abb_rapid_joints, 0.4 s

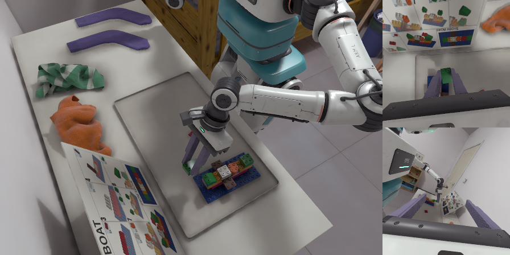R joints 21 26 34 125 -63 98 -47, 347 -195 396, 21 98 -7, 91 -17 38, 128. L joints 74 71 -82 115 -115 72 53, 491 345 104, 37 4 -93, 10 -100 0, 30. Torso joints 337. Base. Camera 668 667 814, -28 -50 -82, -88 48 0
T_ROB_R: MoveAbsJ [20.8,25.5,33.6,124.9,-62.6,98.0,-46.7], vmax, fine, tool0;
T_ROB_R: g_MoveTo 128.0;
T_ROB_L: MoveAbsJ [74.1,71.0,-82.4,114.8,-115.2,71.7,52.9], vmax, fine, tool0;
T_ROB_L: g_MoveTo 30.5;
Set_torso [336.6];
Set_base [0.0,0.0,0.0];

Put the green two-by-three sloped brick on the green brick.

T_ROB_R: MoveAbsJ [20.8,25.5,33.6,125.0,-62.6,98.0,-46.7], vmax, fine, tool0;
T_ROB_L: MoveAbsJ [72.5,89.3,-80.5,131.0,-111.2,69.2,47.5], vmax, fine, tool0;
T_ROB_L: g_MoveTo 0.0;
